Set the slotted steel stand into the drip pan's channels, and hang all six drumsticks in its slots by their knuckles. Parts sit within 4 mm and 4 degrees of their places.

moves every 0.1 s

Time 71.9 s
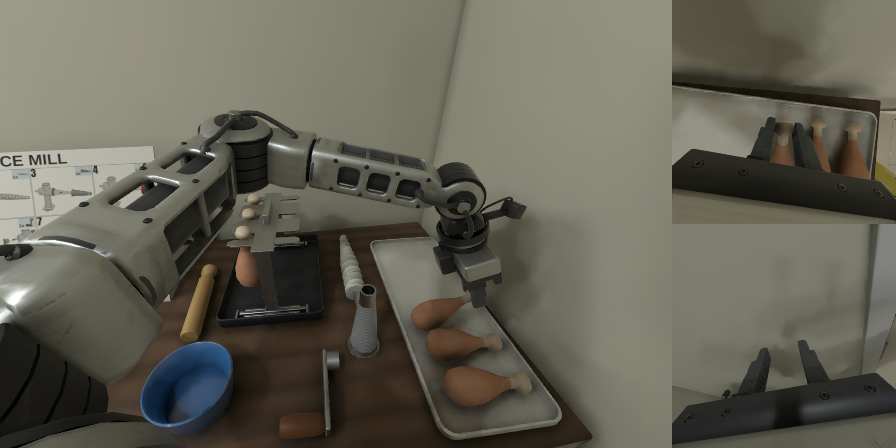C532 R573477226583543535526525407040e563480150 L562588332537593501502500400025e471527335 E536532

L487453499
L482452502501499500500e479477498
L475457506501497500500e473478497
L466467513501493500500
L459478519501491500500
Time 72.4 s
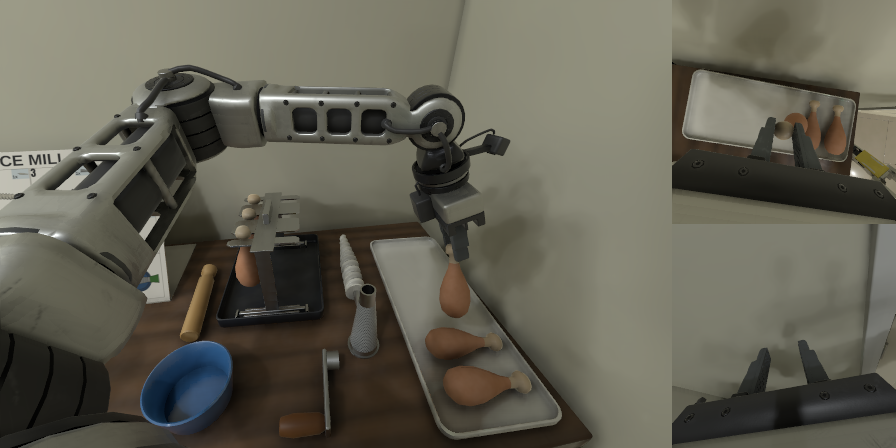C532 R573477226583543535526525407040e563480150 L548566336537593505510502400024e458517335 E536532

L456484525502491499500
L457487528502492499500
L459488531503493499500
L461489534503495499500
L462490535503495499500e470504491
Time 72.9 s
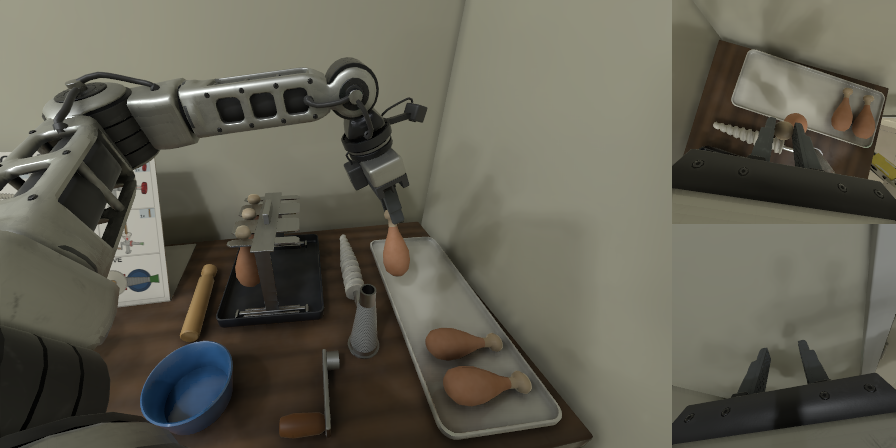C532 R573477226583543535526525407040e563480150 L528560351538591514521506402024e436519332 E536532

L462492536502494500500e474503491
L461496535500493502500e479503492
L460499534500492503500e484505494
L461503530501493504500
L463506524503496504500
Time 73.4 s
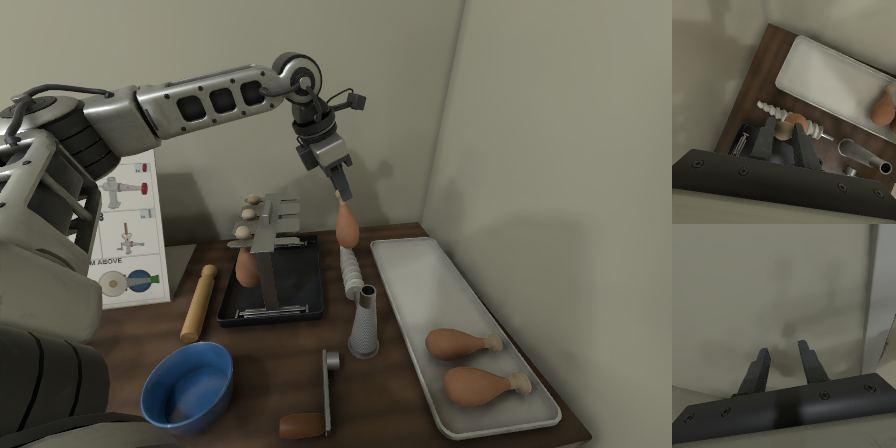C532 R573477226583543535526525407040e563480150 L504559370532592521534509406024e424522327 E536532

L465508519506499504500
L468509516507501504500
L475508511506501503500
L483505507504501502500
L491502504
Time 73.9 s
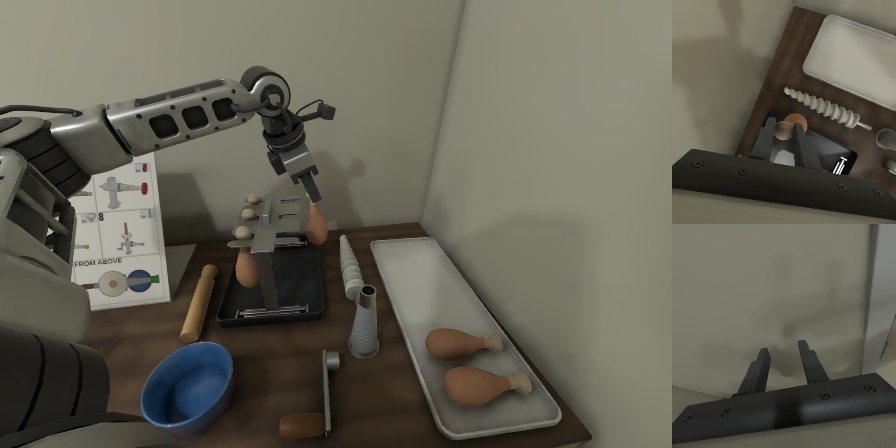C532 R573477226583543535526525407040e563480150 L491563377528591530532520407024e416526323 E536532

L497500502501500501500
hold
hold
L497500500499500501500
L493500500499500503500
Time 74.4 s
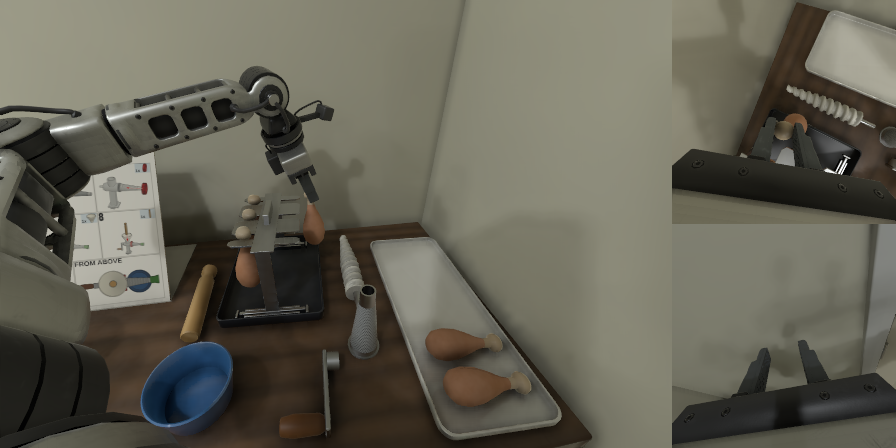C532 R573477226583543535526525407040e563480150 L490563378526592529532521407024e416526323 E536532

L488500499499500504500
L484501499499500504500
L482501498
L482500498
L486500498
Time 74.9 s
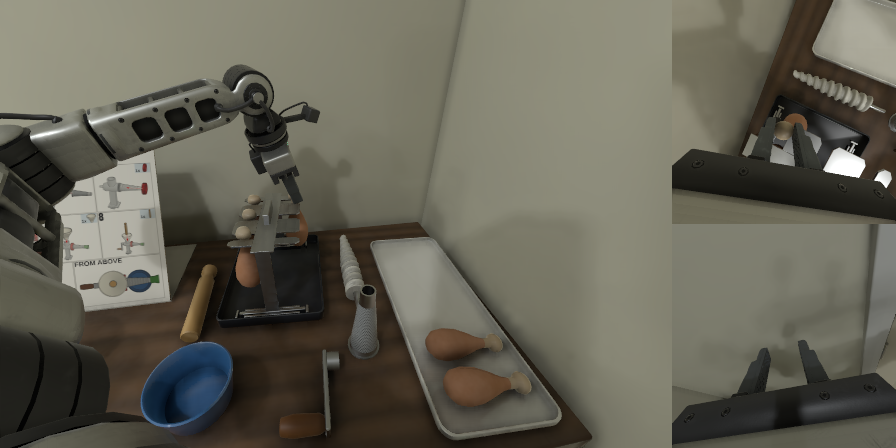C532 R573477226583543535526525407040e563480150 L481563377522593529531521407024e412528321 E536532

L490501499
hold
L498500500500500500513
L500499500
L500498500
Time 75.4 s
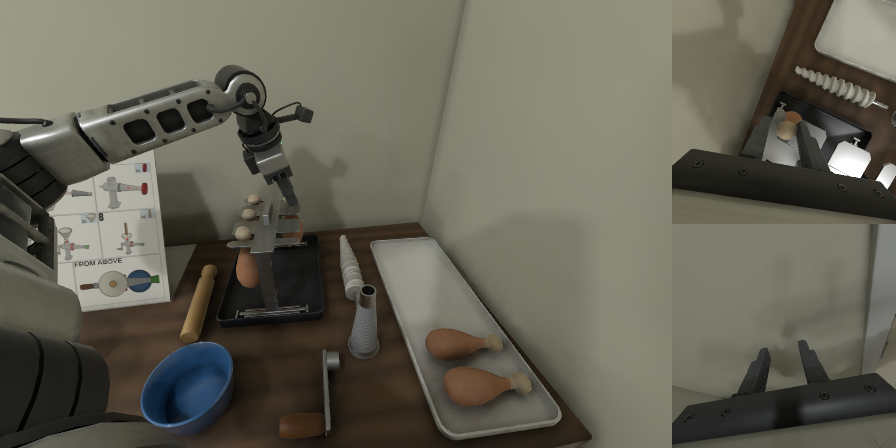C532 R573477226583543535526525407040e563480150 L479563377522593529531521407037e410529319 E536532

hold
hold
hold
hold
hold
